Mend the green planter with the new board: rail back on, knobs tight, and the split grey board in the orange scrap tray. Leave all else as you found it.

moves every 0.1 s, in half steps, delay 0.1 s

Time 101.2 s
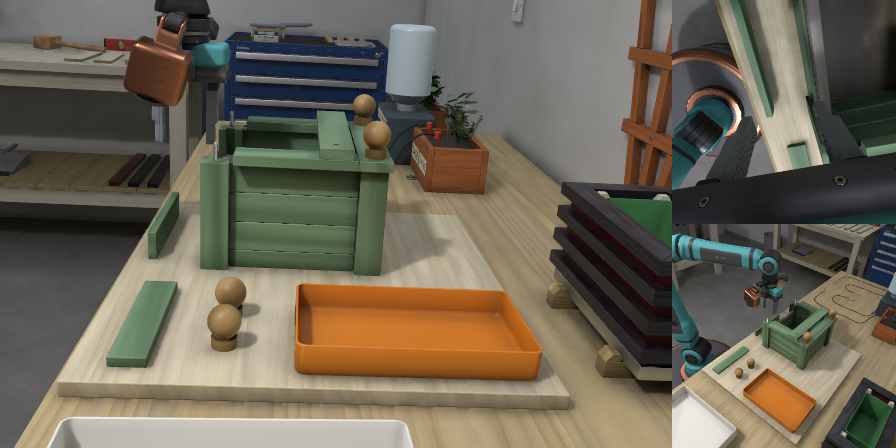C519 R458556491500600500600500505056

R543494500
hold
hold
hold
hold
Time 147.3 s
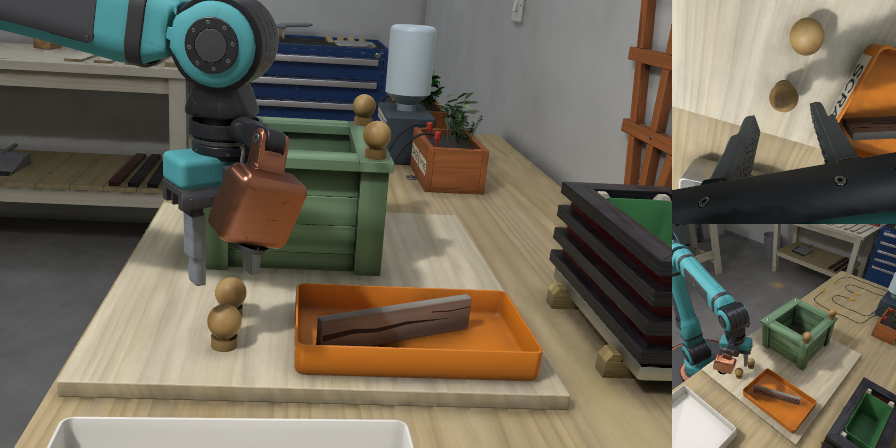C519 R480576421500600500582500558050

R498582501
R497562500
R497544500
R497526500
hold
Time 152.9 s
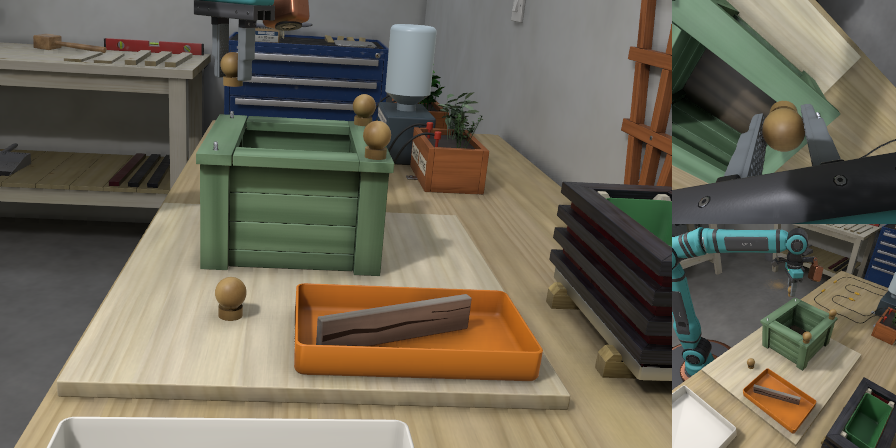C519 R468538516500600499415501553033

R491524554501478502500
R495520526
hold
hold
R497500500
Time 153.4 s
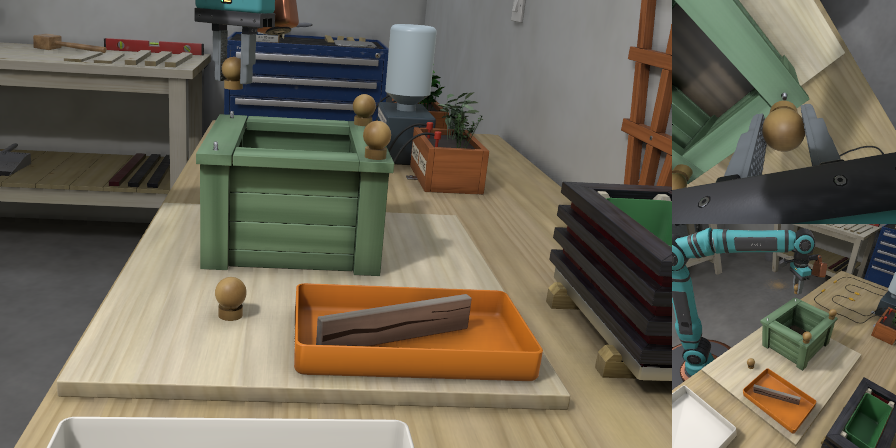C519 R467542528499600500408500539033

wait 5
R496496495
hold
hold
R498514497
R499532496
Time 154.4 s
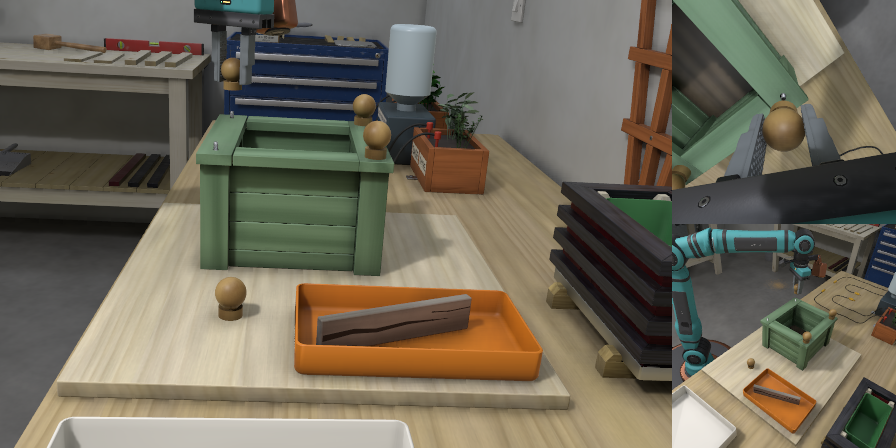C519 R466542528500600500408500539033

R498546494
R496548495
R498542497
R498532497
R499520498
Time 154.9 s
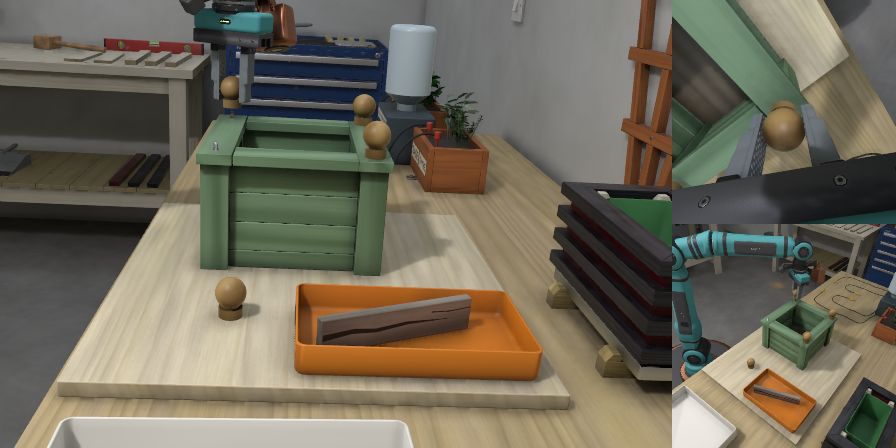C519 R466549528499600500408500539033

hold
hold
R499500498500500497500
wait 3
R499500498499542498500
R499500498499584498500
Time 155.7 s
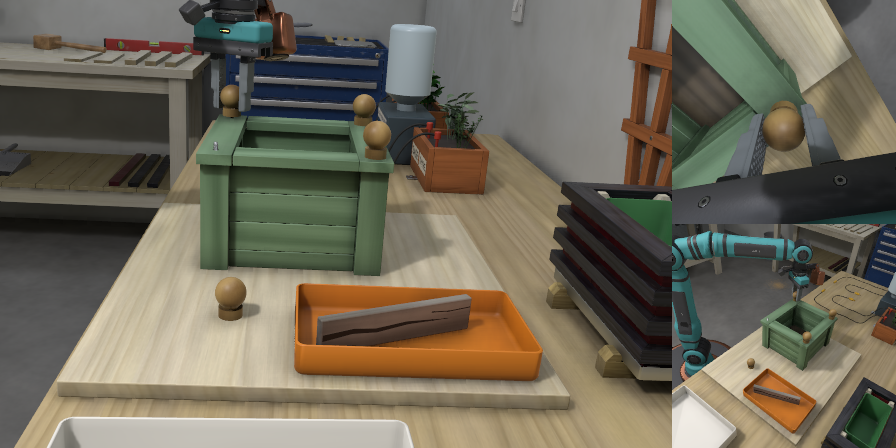C519 R466552528500600500408500539033

R499500498499620498500
R499500498499634498500
R499500498499640498500
R499500498499642498500
R498500497499642498500
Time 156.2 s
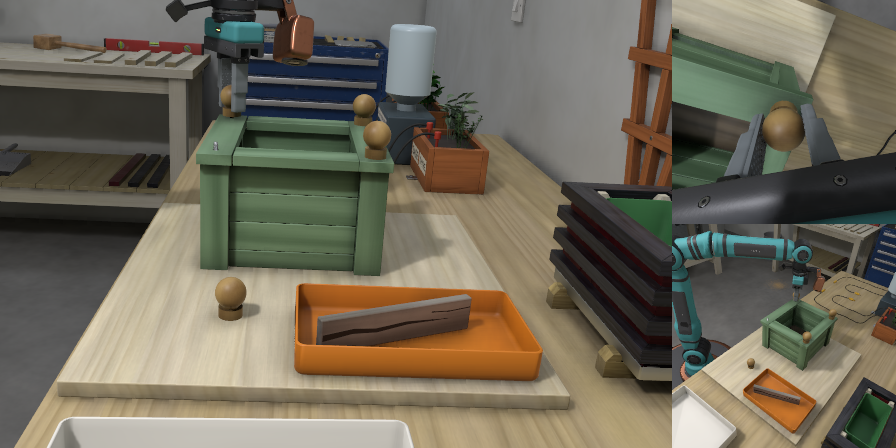C519 R466552528500600500461500592033

R498500497499642498500
R498500497500642500500
R498500497500642500500
R498500497498642501500
R498500497498642501500
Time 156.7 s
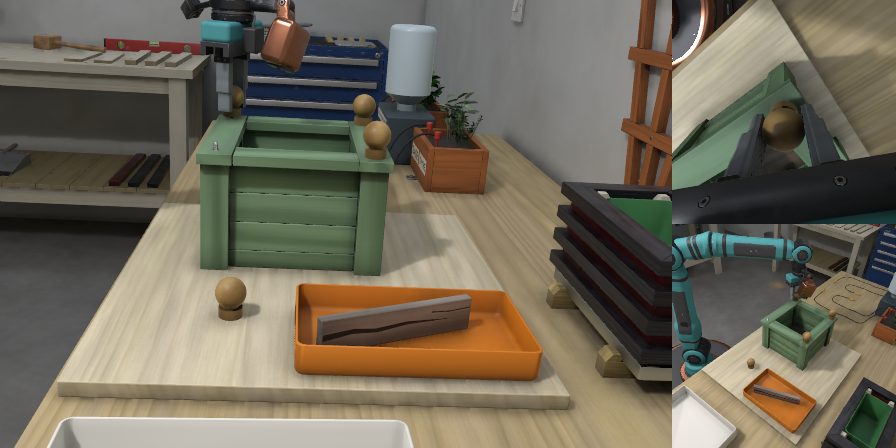C519 R466552528500600501543499590033

R499500498498644501500
R499500498500644500500
R499500498500644500500
R498500497500642500500
R498500497500642500500
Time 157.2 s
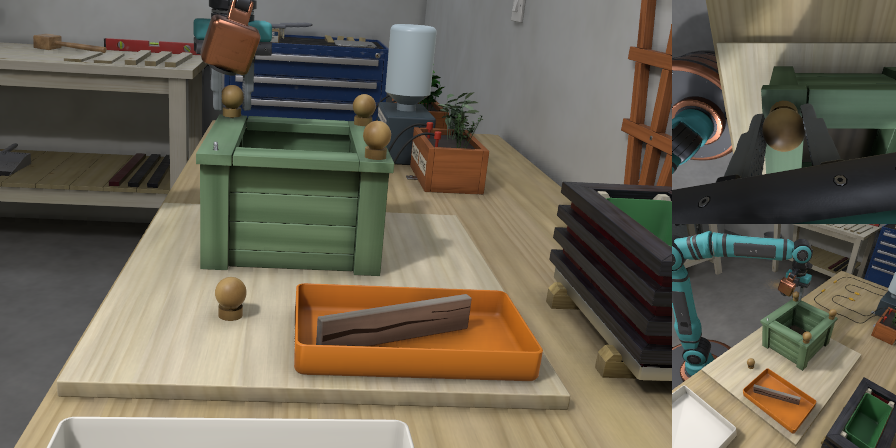C519 R466552528501600500598499518033

R498500497501636502500
R498500497501602502500
hold
hold
hold
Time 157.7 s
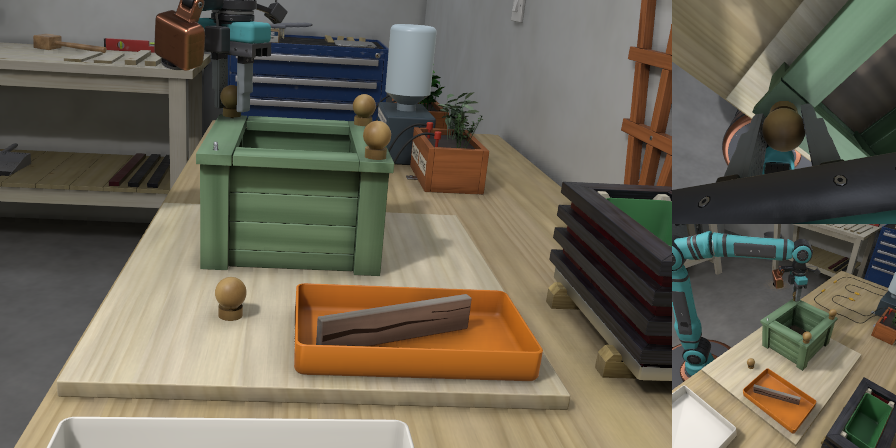C519 R466552528500600500582500443033

hold
hold
R499500498500454500511
R499500498500408500500
R499500498500368500500
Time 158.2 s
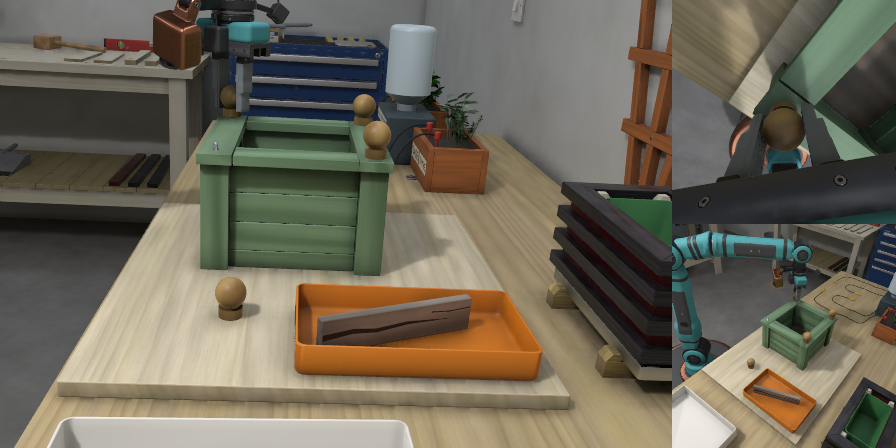C519 R466552528501600500583500444037

R498498497500352500500
R496496498500346500500
R496496498500344500500
R499496498500342500500
R499498498500342500500
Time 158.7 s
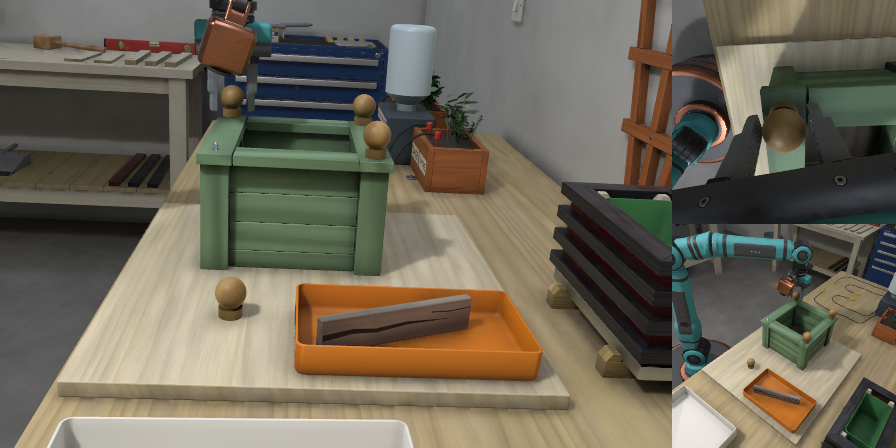C519 R466552528500600500594500533044

R499498498500342500500
R498498497500342500500
R498498497500342500500
R498498497502344499500
R498498497502344499500
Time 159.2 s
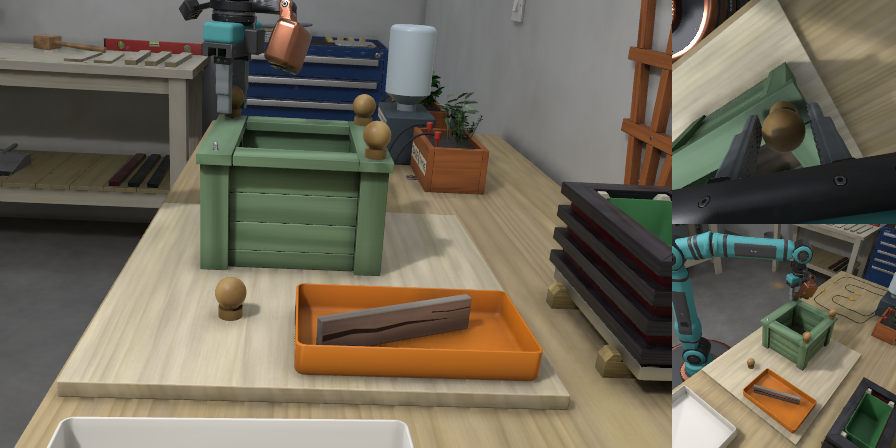C519 R466552528500600500519500598044

R498496497502344499500
R499496498500342500500
R499496498500342500500
R499498498500342500500
R498498497500342500500
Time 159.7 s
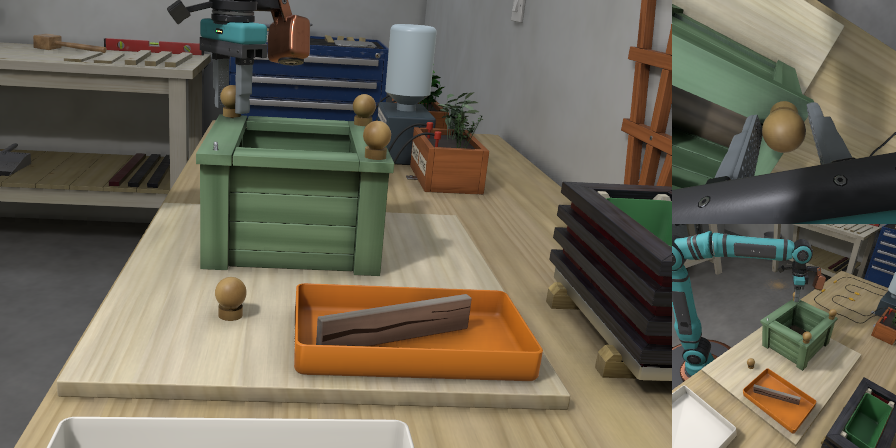C519 R466552528500600500418500557044

R498498497500342500500
R499498498500342500500
R499498498500344500500
R499498498500344500500
R498496497500344500500
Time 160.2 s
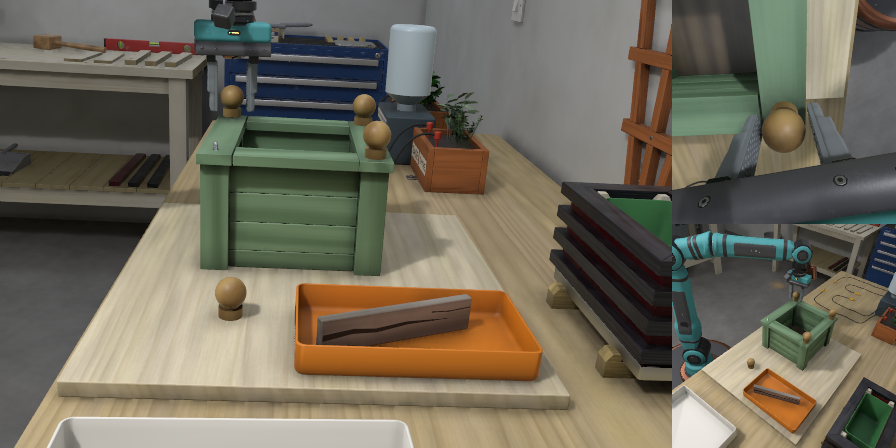C519 R466552528501600500405500468044

R498496497500342500500
R499496498498342501500
R499498498498342501500
R499498498498342501500
R499498498500350500500
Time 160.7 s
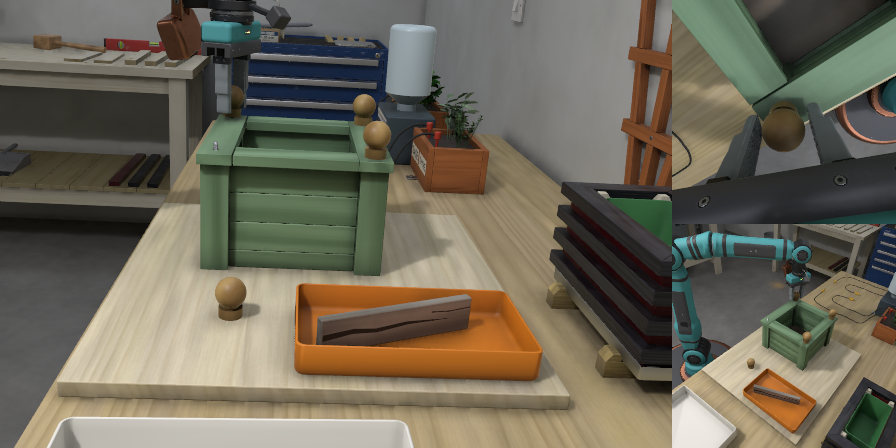C519 R466552528500600500480500402044

R498498497500388500500
hold
hold
hold
hold
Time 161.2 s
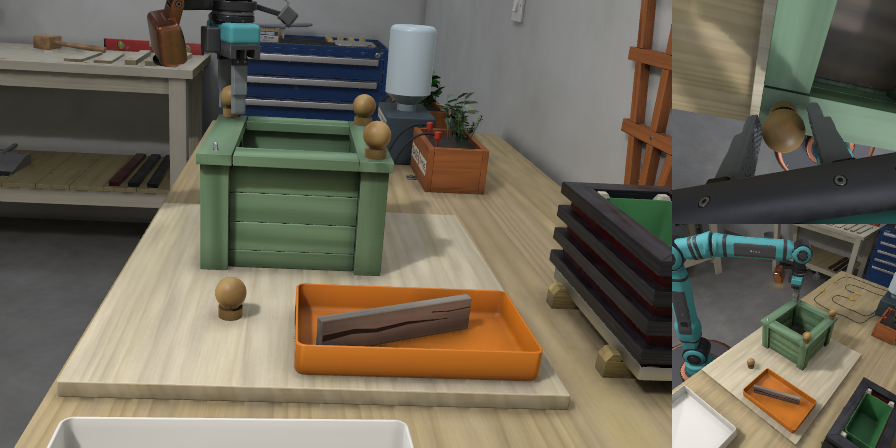C519 R466552528500600500547500412044

hold
R499496498500546500460
R499496498500592500460
R499496498500632500460
R499498498500648500500
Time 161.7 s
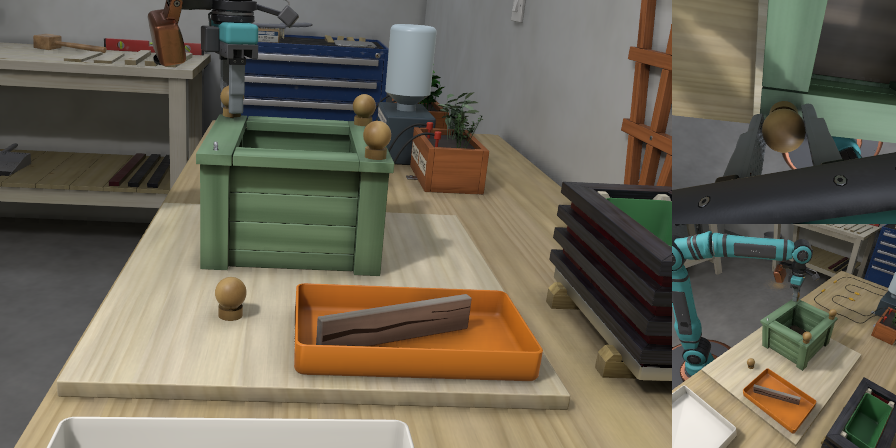C519 R466552528500600500524500403034

R499498498500654500500
R499498498502658499500
R499498498502658499500
R499498498502658499500
R499498498500658500500
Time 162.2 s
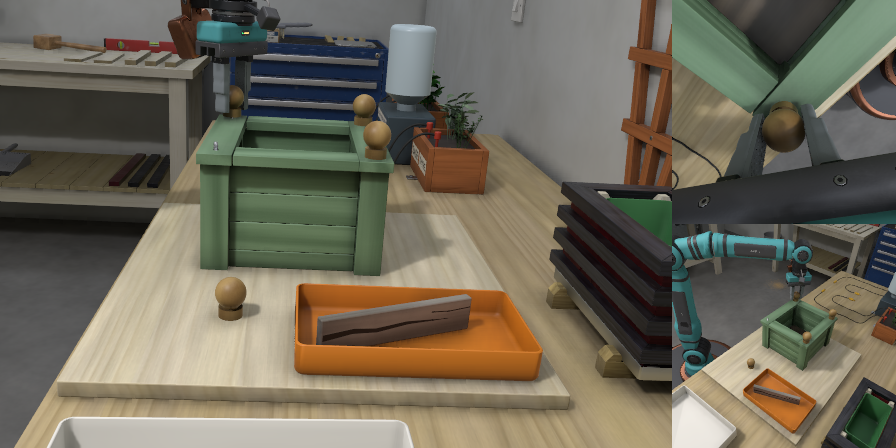C519 R466552528500600500430500429033

R499498498500658500500
R498498497500658500500
R498498497500658500500
R498498497499658498500
R498498497499656498500
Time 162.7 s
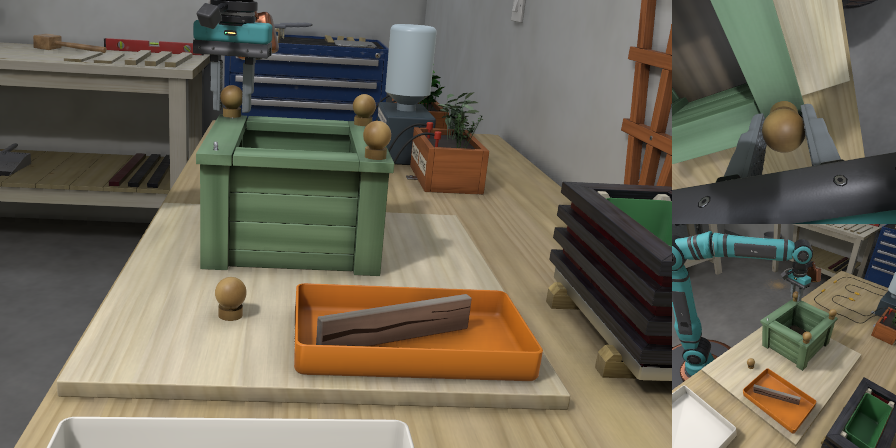C519 R466552528500600500401500515033

R498498497499656498500
R498498497500658500500
R498498497500658500500
R498498497500658500500
R498498497499658498500
